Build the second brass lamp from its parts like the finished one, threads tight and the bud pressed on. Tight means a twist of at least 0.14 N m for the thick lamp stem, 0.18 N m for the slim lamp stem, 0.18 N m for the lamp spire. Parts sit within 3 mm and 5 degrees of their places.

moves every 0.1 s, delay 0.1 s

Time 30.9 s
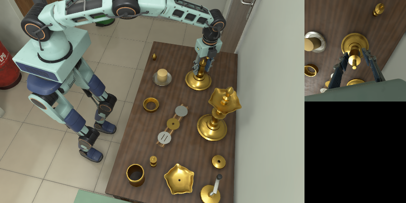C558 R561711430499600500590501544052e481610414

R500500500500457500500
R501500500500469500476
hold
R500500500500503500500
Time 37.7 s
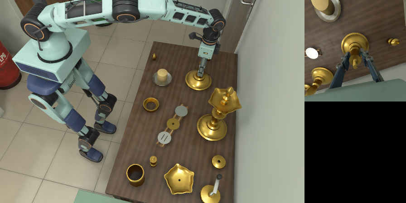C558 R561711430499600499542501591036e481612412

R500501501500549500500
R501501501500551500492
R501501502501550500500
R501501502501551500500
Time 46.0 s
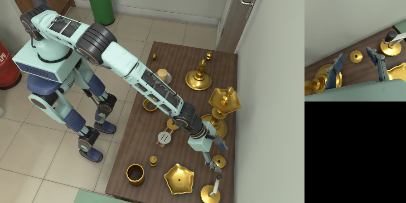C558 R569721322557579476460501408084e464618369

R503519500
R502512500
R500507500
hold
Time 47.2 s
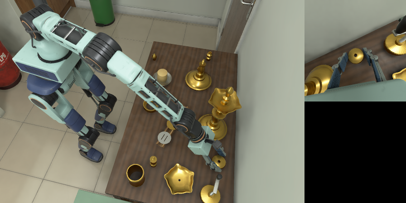C558 R570729323557579476460501408059e465623369

R500500500500500500490
R500500500500500500490
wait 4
R500496500
R500492500
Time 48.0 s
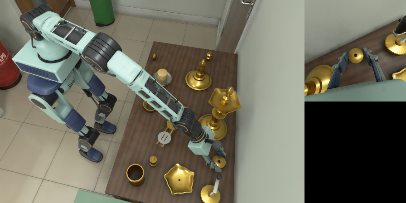C558 R570729323557579476460501408058e465623369

R498485503
R493480509500499500500
R487477517500498500500
R482476522500497501500
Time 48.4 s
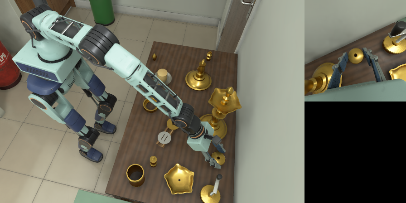C558 R568722325557579476461501408058e464616370

R476477530500496501500
R471478537501495501500
R468481540501495501500
R467481541501495501500
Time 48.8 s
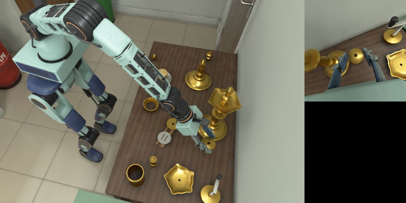C558 R554711341558579480467501406058e456593376

R467482542500495501500
R467482543500494501500
R468482542501494501500
R470482541501495501500e482471523
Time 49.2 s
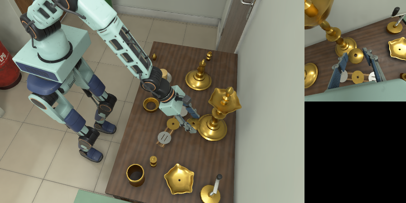C558 R541705356559579484473500404058e451581383

R476482542500495501500
R485482544500495501500
R496482545500494501500
R506482545500494500500
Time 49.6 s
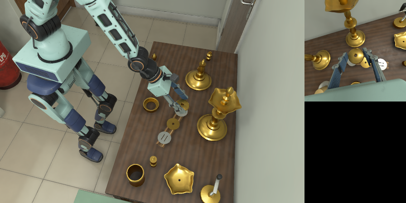C558 R532696376560579489481500402058e443567397

R516482547501495500500
R522482547501495500500
R525481547500495500500
R525480546500495499500
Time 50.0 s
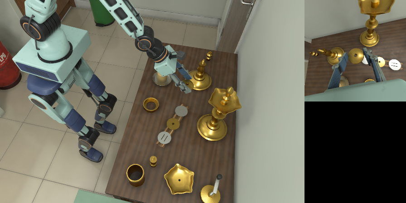C558 R539689395560580493488501401058e442564406

R525481546500495499500
R526481546500495499500
R525484543500495499500
R523488541500495499500
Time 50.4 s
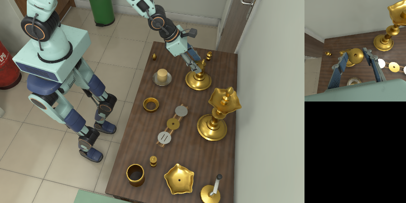C558 R551680418561579498496501400058e445564419

R520497533500497499500
R517504527500497499500
R513509518
R509512509500499499500
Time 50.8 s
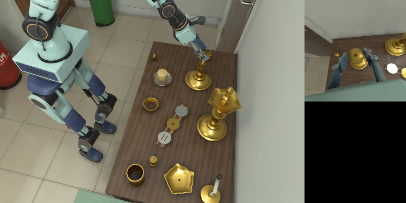C558 R558681429561579501501500400058e450567426

R505512504
R502509501
R500505500
hold
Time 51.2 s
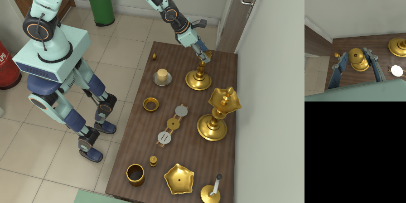C558 R560686431562579501501500400058e454570427

hold
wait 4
R499498499
hold
hold
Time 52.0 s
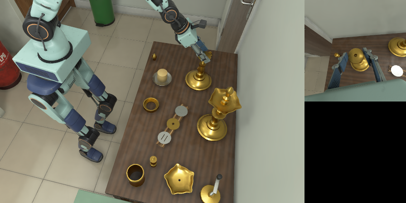C558 R560685430562579501501500400058e453570427

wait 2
R498500500
R496502499
R496503499
R498503499
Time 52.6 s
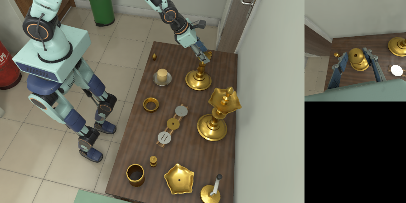C558 R559686430562579501501500400058e453569427

R499504500
R500504500
R500504500
R499505500
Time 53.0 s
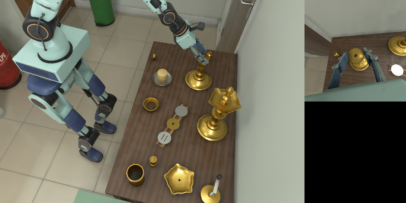C558 R559688430562579501501500400058e454570427

R499505500
R499506500
R499509500
R500500500500500501500
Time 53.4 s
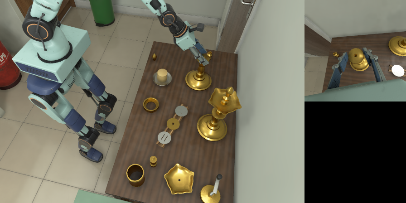C558 R559689430563578501501501400058e455571428

R500499500
hold
hold
hold
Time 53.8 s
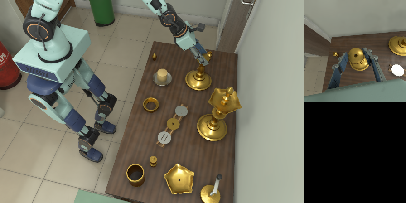C558 R559689430562579501501500400058e455571428

hold
R499500500
R499501500
R499503500
R500504500
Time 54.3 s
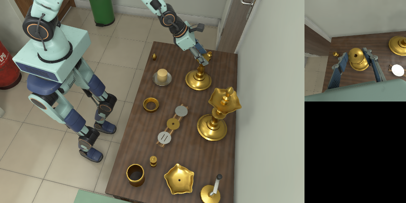C558 R558689430562578501501501400058e455571428

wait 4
R499504500
hold
R500504501
hold
hold
R501504500
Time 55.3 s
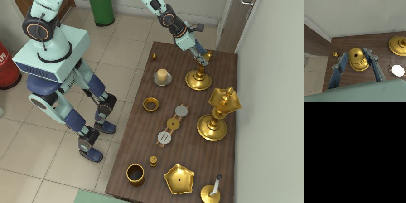C558 R558689430563578501501501400058e455571428

hold
R501503500
R501503499
R500504498
hold
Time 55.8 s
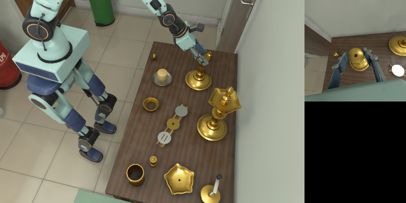C558 R559689430562578501501501400058e455571428

R499503498
R498503498
R498504499
R497504499
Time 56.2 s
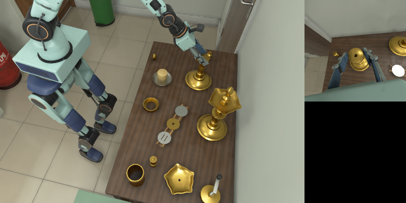C558 R559689430563578502501501400058e455571427

hold
R497503500
R498503500
R499504500
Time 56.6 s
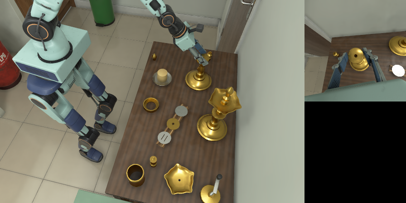C558 R558689430563578501501501400058e455571428

hold
R499505500
hold
hold
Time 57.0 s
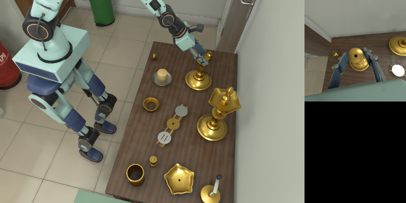C558 R558689430563578501501501400058e455571428

R499504500
hold
R499504500500500500500
hold
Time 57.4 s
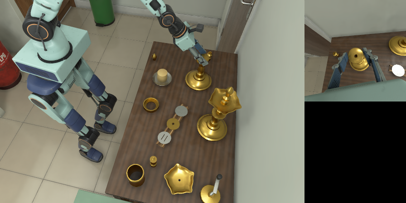C558 R558690430563578501501501400058e455571428

hold
R499503500
hold
R499504501
R500504501
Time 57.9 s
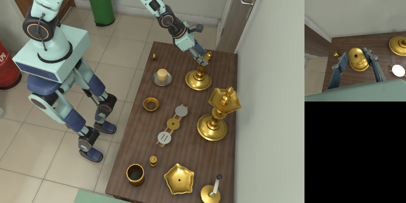C558 R558690430564577501501501400058e455571428

hold
R501504501
R501504500
R501503499
R500503500
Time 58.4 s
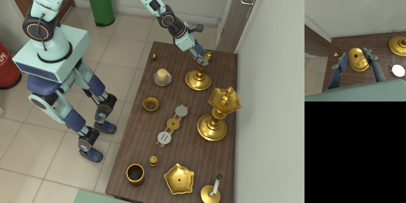C558 R558690430563577501501501400058e455571428

R500503501
R499503501500500501500
hold
R500504501
R499504501
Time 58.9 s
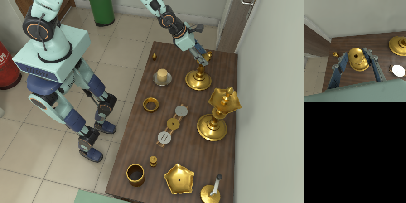C558 R558690430563577501501501400058e455571428

R498504500
R498504499
R497504499
R496504500
hold
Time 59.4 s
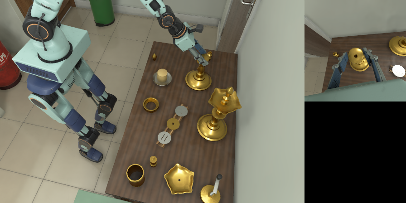C558 R558690430564577501501501400058e455571428

hold
R498503499
R498504499
R499504499
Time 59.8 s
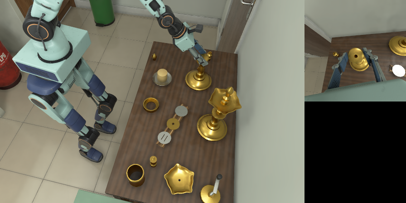C558 R558690430563577501501501400058e455571428

R499505499
hold
hold
R499504500500500500500
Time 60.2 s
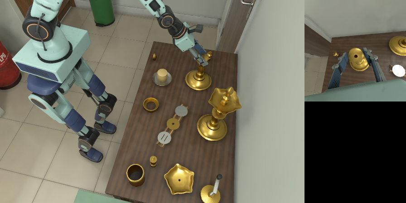C558 R558690430563577501501501400058e455571428

hold
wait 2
R499503499
R499504499
R499504500
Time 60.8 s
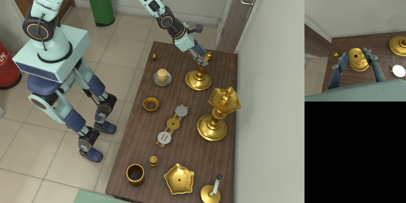C558 R558690430564577502501501400058e455571428

R498504501
R499504500
R500504500
R500504501
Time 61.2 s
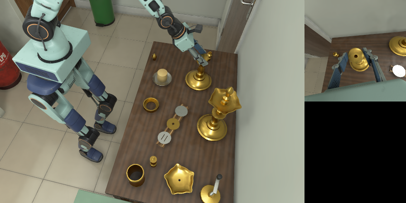C558 R558690430564577501501501400058e455571428

R500504500
R500504499
R501504499
R500504499
R499504498
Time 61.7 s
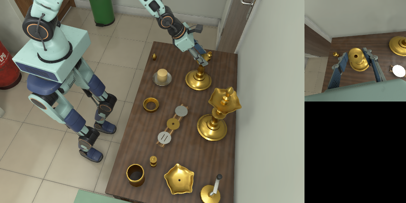C558 R558690430564577502501501400058e455571428

hold
R498504498
R497504498
R496504498
R496504499
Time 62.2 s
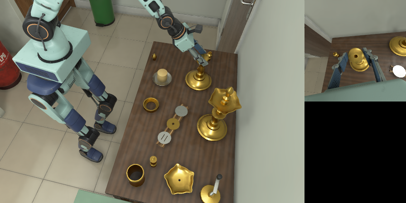C558 R558690430565576502501501400058e455571428

hold
hold
R497504499
R498505499
hold
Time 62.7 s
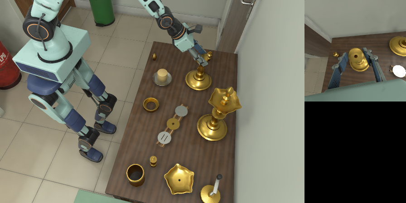C558 R558690430565576502501501400058e455571428

R499505499
hold
R499504499500500501500
hold
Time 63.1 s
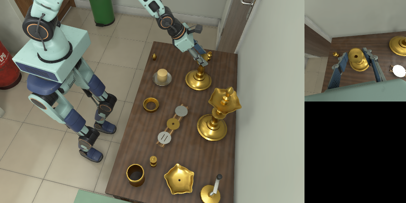C558 R558690430564577502501501400058e455571428

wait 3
R498504499
hold
R499504500
hold
R500504500
hold
R500504499
R500504498500500500500
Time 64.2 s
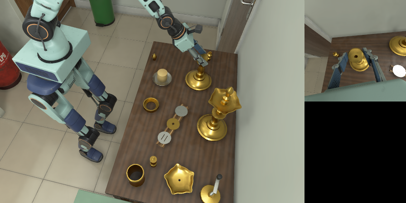C558 R558690430564577502501501400058e455571428

hold
R500503498
hold
R499503497
R498504497
R498504498
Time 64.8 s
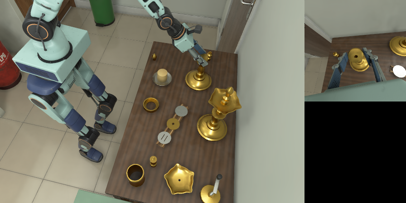C558 R558690430565576502502501400058e455571427

R498503499
R497504499
hold
R497504500
